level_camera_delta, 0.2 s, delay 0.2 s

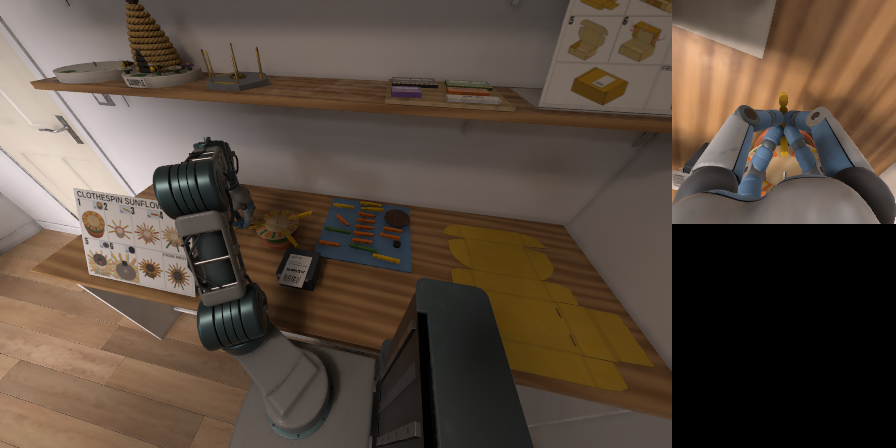R -339 566 595, 0 100 -1, 61 1 79, 9, tips 0 -14 158, 13 0 159, 0 13 158, -14 0 158. Base. Head -78 44. Camera 675, 0 69 72, 100 0 0

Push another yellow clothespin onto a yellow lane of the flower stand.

R514499502500500500491t500507496i489500495m500492496r509500496 B500500500 E500500
